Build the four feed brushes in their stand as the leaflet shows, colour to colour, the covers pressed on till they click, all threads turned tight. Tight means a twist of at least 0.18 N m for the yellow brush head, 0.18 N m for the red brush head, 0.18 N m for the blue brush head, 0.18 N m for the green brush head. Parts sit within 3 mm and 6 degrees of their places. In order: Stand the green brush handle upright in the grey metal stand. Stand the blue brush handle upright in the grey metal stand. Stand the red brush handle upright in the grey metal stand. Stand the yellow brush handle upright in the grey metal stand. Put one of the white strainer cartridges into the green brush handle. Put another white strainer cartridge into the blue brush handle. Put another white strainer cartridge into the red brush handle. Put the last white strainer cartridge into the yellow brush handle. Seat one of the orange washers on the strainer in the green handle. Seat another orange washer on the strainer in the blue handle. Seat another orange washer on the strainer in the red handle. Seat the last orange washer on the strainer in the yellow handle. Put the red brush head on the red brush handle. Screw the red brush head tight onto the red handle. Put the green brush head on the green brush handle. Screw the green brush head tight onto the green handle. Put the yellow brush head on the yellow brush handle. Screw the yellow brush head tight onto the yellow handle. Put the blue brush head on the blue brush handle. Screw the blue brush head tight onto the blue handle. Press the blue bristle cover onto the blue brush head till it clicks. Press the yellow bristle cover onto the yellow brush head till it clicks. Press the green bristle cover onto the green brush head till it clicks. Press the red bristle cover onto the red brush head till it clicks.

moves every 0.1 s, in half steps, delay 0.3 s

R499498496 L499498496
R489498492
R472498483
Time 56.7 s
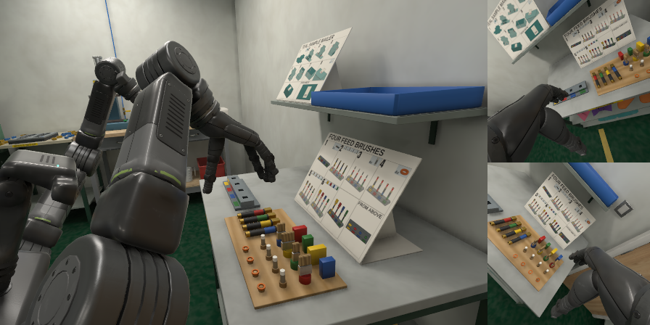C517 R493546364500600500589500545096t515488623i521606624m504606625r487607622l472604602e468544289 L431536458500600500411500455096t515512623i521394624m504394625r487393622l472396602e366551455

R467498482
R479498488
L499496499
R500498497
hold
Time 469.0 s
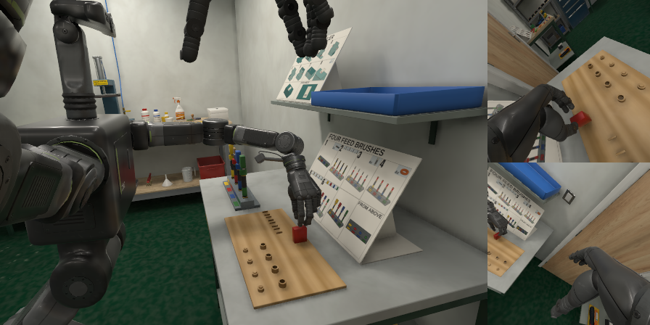C517 R500494316500600500598500520096t515488623i521606624m504606625r487607622l472604602e449510279 L534598418500600500479500598026t515474624i523433626m506433626r490460566l479461560e471543491

L499524501t500495500i500506500m500506500
L499516501m500506500
Lt500496500i500506500m500506500
Lt500499500i500506500m500506500
Lt500495499i500503499m500503499
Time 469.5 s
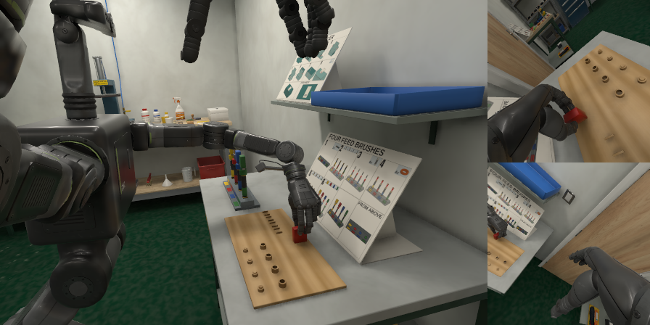C517 R500494316500600500598500520096t515488623i521606624m504606625r487607622l472604602e449510279 L534605419500600500479500598020t515471624i523436626m506436626r490460566l479461560e471546490

Lt502483495i499507497m499507496r500500498l500499498
Lt503471488i498511495m499511493r500500497l500500497
Lt504469486i498514494m499514492l501500497
Lt503470487i497515494m499515493r500500497l501500497
Li497516494r500500497
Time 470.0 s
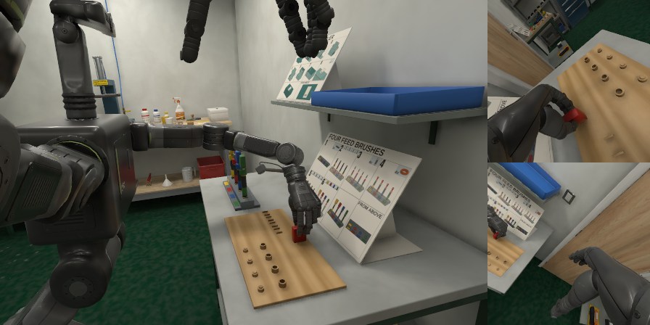C517 R500494316500600500598500520096t515488623i521606624m504606625r487607622l472604602e449510279 L534606419500600500479500598014t515469625i524440625m506441626r490460566l479461559e471547490

Lr500500497l500500498
L496496501r500500497l500500498
hold
Lr500499497l500499498
hold
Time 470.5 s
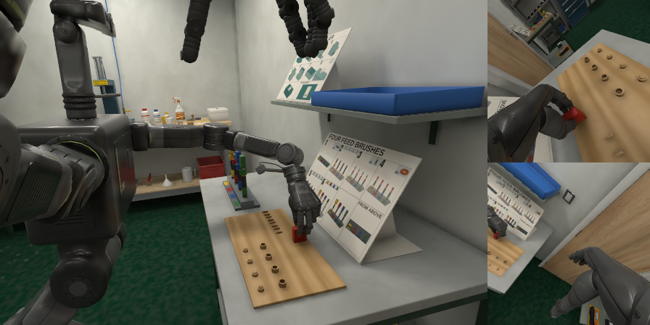C517 R500494316500600500598500520096t515488623i521606624m504606625r487607622l472604602e449510279 L534606419500600500479500598012t515467624i523440625m505441625r491460561l479461555e471547490

hold
L496474504500498500500r499499499l500499499
L493450513500496500500
L485432533500488500500
L475434554500478500500r500499499l500499499e472450565
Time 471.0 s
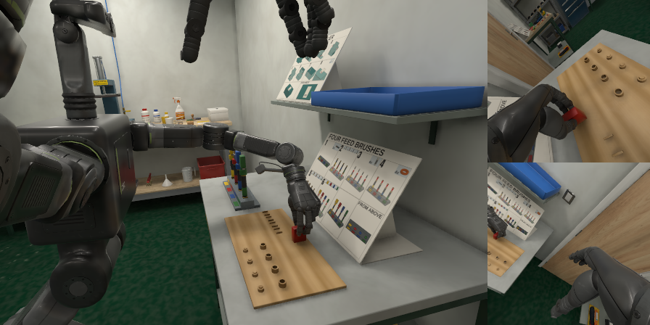C517 R500494316500600500598500520096t515488623i521606624m504606625r487607622l472604602e449510279 L534606419500600500479500598012t515467624i523440625m505441626r491459557l479460552e471547490

L468434575500468500500e457442584
L463434587500464500500e444444591
L459434594499462501500e435446590
L459436597499462501500
L460432595500460500500
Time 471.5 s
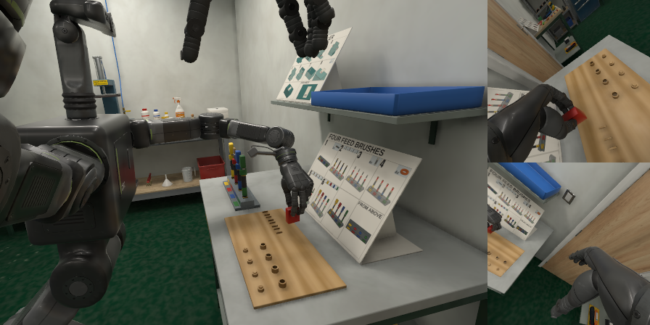C517 R500494316500600500598500520096t515488623i521606624m504606625r487607622l472604602e449510279 L530592428500600500466500594012t515467624i523440625m505441626r490458556l478458551e466537502

L459436594501460501500
L459434594501462501500
L460434595500462500500e419464555
L459434597500460500500e417470548
L459436597500460500500e417478542
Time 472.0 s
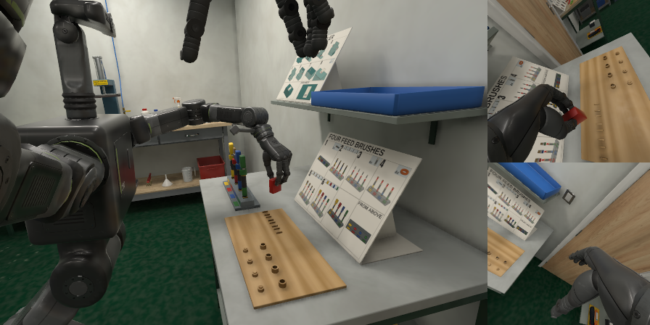C517 R500494316500600500598500520096t515488623i521606624m504606625r487607622l472604602e449510279 L520577450501600500437500578012t515467624i523440625m505441626r490457556l478458551e448525522

L459438597500462503500e418488538
L459442599500462503500e417490533
L457452604501460501500
L456462605501460501500
L455476609500460500500
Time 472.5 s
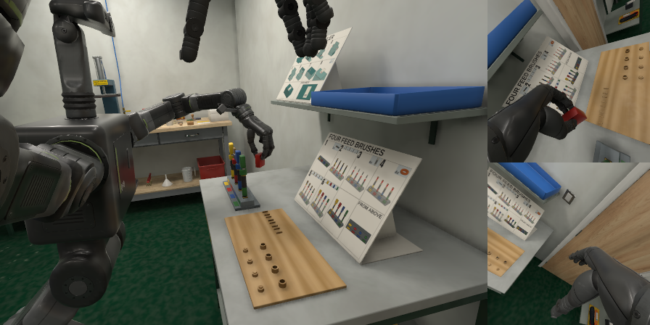C517 R500494316500600500598500520096t515488623i521606624m504606625r487607622l472604602e449510279 L510561473501600500415501553012t515467624i523440625m505441626r490457556l478458551e427519534

L455486612500460500500
L455496612501460501500
L455498612501460501500
L453500611501460501500
L456500605500462500500
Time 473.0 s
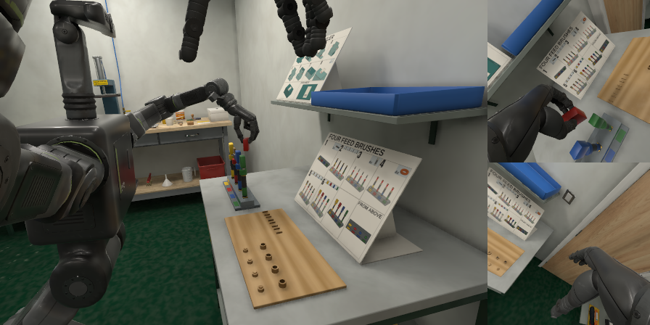C517 R500494316500600500598500520096t515488623i521606624m504606625r487607622l472604602e449510279 L499553499501600500402501522012t515467624i523440625m505441626r490457556l478458551e407523540

L463508590501468501500
L474514564501478501500t502471488m500515492
L488512535501488501500
hold
hold
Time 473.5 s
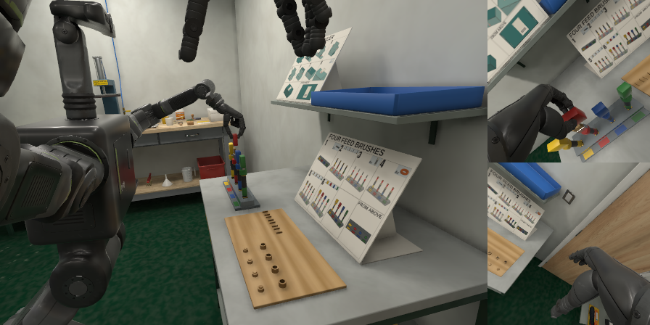C517 R500494316500600500598500520096t515488623i521606624m504606625r487607622l472604602e449510279 L488554525500600500401500490012t515467624i523440625m505441626r490457556l478458551e391530541

L501500499
hold
hold
hold
L503500497
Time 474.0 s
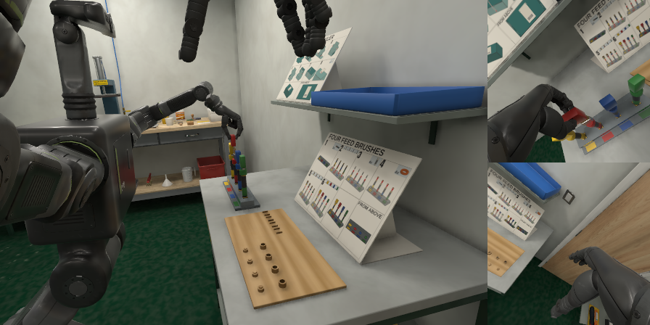C517 R500494316500600500598500520096t515488623i521606624m504606625r487607622l472604602e449510279 L486556529500600500401500484012t515468624i524441625m507441625r490457556l478458551e389531541

hold
hold
L501500501
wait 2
L501504501500496497500
L503510503499494496500
L501516501499494496500
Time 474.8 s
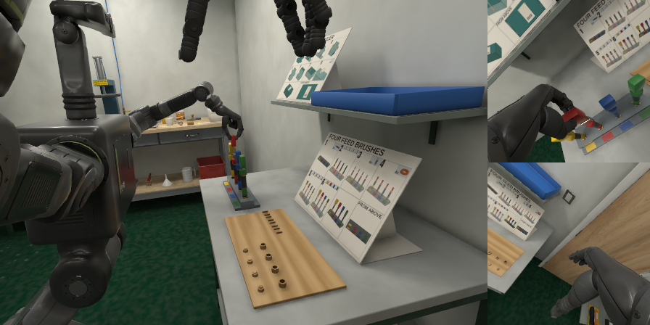C517 R500494316500600500598500520096t515488623i521606624m504606625r487607622l472604602e449510279 L486556529500600500401500484012t515468624i524441625m507441625r490457556l478458551e389531541

L501518501
L497518503497498494500
L494516506493500490500
L492514509490500487500
L490512507489500489500t504471488
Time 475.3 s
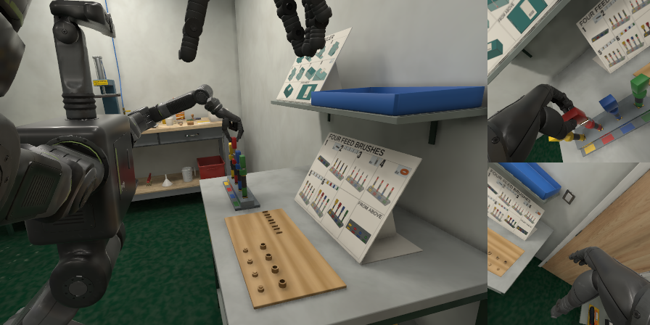C517 R500494316500600500598500520096t515488623i521606624m504606625r487607622l472604602e449510279 L487559530502600500402502481012t515468624i524441625m507441625r490457556l478458551e388532541

L494514506493500493500
L499514501
L503516500
L504514499
L508512494509502508500
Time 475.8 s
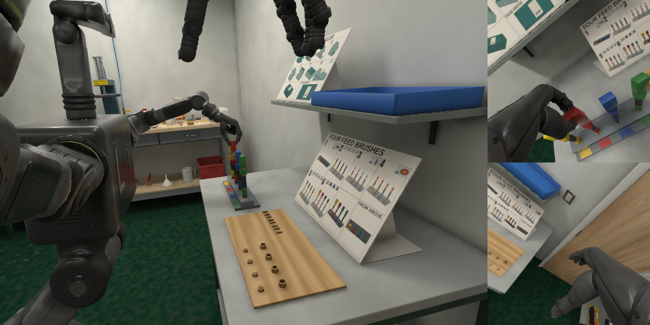C517 R500494316500600500598500520096t515488623i521606624m504606625r487607622l472604602e449510279 L485562531510599493402509481012t515468624i524441625m507441625r490457556l478458551e381536540

L513508490514504517500
L511502491513504515500
hold
hold
hold
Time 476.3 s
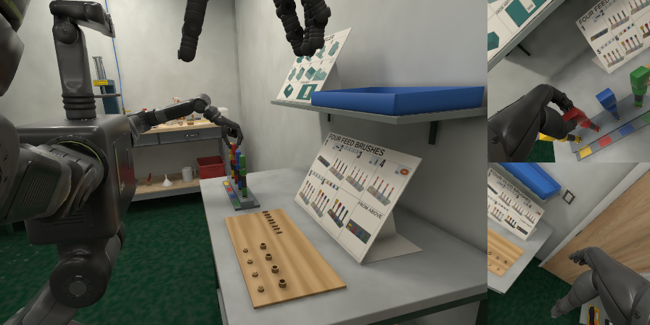C517 R500494316500600500598500520096t515488623i521606624m504606625r487607622l472604602e449510279 L486566530505600497402505482012t515468624i524441625m507441625r490457556l478458551e384535541

L499510499
L501520499
L501526499
L501522501
L500524500
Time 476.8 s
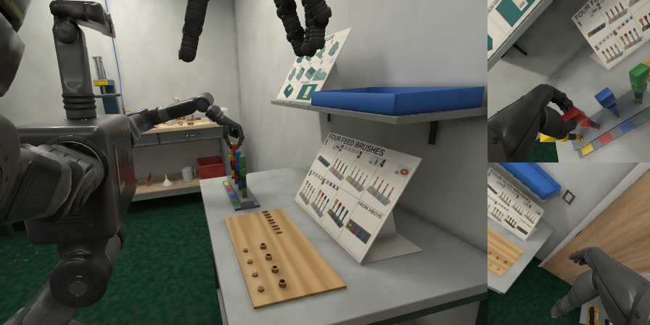C517 R500494316500600500598500520096t515488623i521606624m504606625r487607622l472604602e449510279 L487566530502600500401502483012t515468624i524441625m507441625r490457556l478458551e386534541

L499532501
L499532501
hold
L500520503
L499508504
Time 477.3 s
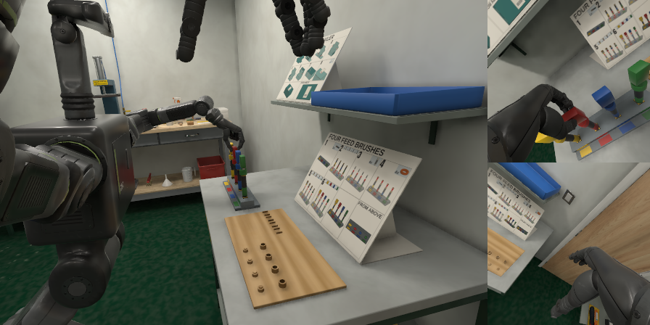C517 R499494316500600500598500520096t515488623i521606624m504606625r487607622l472604602e449510279 L487569529504600500401504483012t515468624i524441625m507441625r490457556l478458551e386534541

L499496504
L499488501
L500486500
hold
hold
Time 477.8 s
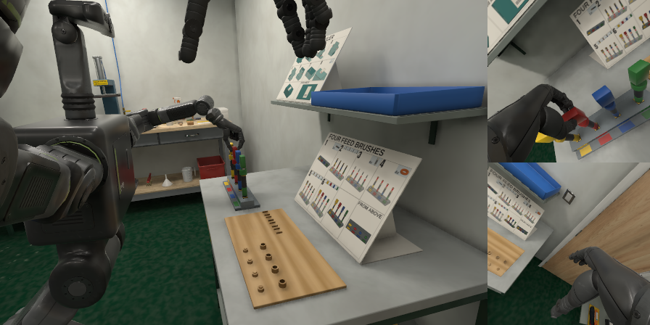C517 R500494316500600500598500520096t515488623i521606624m504606625r487607622l472604602e449510279 L487569529502600500401502483012t515468624i524441625m507441625r490457556l478458551e386534541

hold
hold
L501506501
L500512500t502477492i498511496m499512495
L500510500t501492498i499504499m500504499
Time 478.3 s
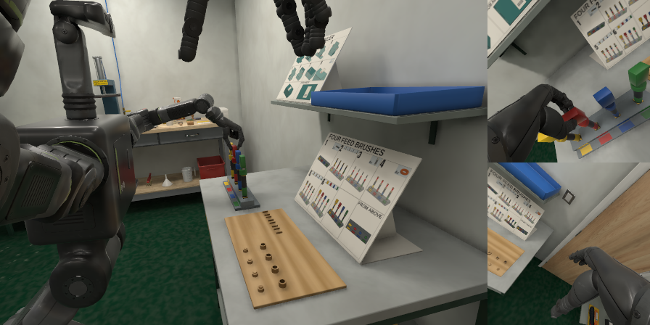C517 R500494316500600500598500520096t515488623i521606624m504606625r487607622l472604602e449510279 L487567529502600500401502483012t515468624i524441625m507441625r490457556l478458551e386534541

Lt500501500i500499500m500499500
Lt500501500i500499500
Lt500501500i500498500m500498500
Lt500502500i500498500m500498500
Lt500505500i500494500m500494500r500501501l500501501
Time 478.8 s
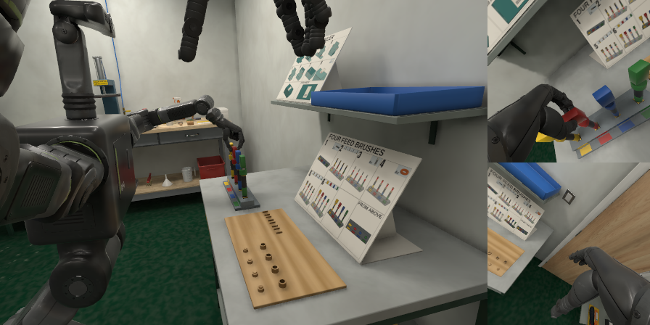C517 R500494316500600500598500520096t515488623i521606624m504606625r487607622l472604602e449510279 L487569530502600500401502483015t515470624i524439626m507439626r490457556l478458551e386534541

Lr500503503
Lt500502500r500502506l501502505
Ll501501504
Lr500500503l501501506
Lr500500502
Lr500500502l500501503
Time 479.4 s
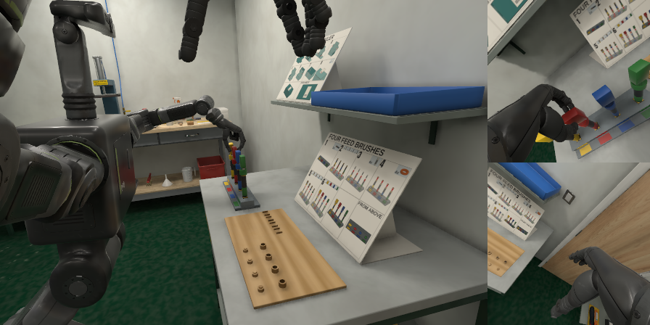C517 R500494316500600500598500520096t515488623i521606624m504606625r487607622l472604602e449510279 L487569530502600500401502483027t515475624i524433626m507433626r490460559l478459553e386534541

Lm499500500r500500502
Lr500500502l500500501
Lr500500502
L500486500
L500460500
L489438497t500505500i500495500m500494500
